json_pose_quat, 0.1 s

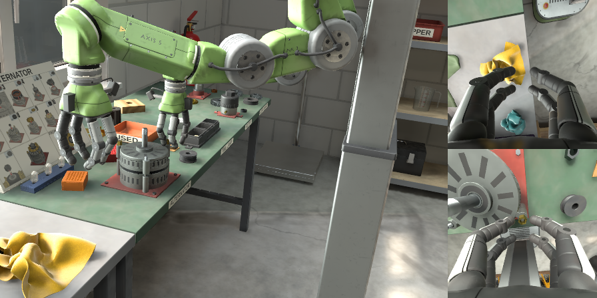R 422 -72 116, 0 0 -100, -8 -100 0, 23, tips 18 -19 146, 18 20 146, -18 19 147, -18 -19 146. L 393 411 241, 0 0 -100, -99 17 0, 23, tips 18 20 147, 18 -20 147, -18 -19 147, -18 19 147. Base. Camera -106 1170 614, 27 -90 -36, -95 -31 8
{"right": {"position": [0.422, -0.072, 0.116], "rotation": [0.001, 0.999, -0.041, 0.001], "gripper": 0.023, "thumb": [0.018, -0.019, 0.146], "index": [0.018, 0.020, 0.146], "middle": [-0.018, 0.019, 0.147], "ring": [-0.018, -0.019, 0.146]}, "left": {"position": [0.393, 0.411, 0.241], "rotation": [0.001, 0.644, -0.765, -0.002], "gripper": 0.023, "thumb": [0.018, 0.020, 0.147], "index": [0.018, -0.020, 0.147], "middle": [-0.018, -0.019, 0.147], "ring": [-0.018, 0.019, 0.147]}, "base": [0.000, 0.000, 0.000]}

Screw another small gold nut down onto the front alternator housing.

{"right": {"position": [0.424, -0.081, 0.116], "rotation": [0.001, 0.982, 0.189, 0.000], "ring": [-0.018, -0.020, 0.146]}, "left": {"thumb": [0.018, 0.020, 0.146], "index": [0.018, -0.019, 0.147], "ring": [-0.018, 0.019, 0.146]}}
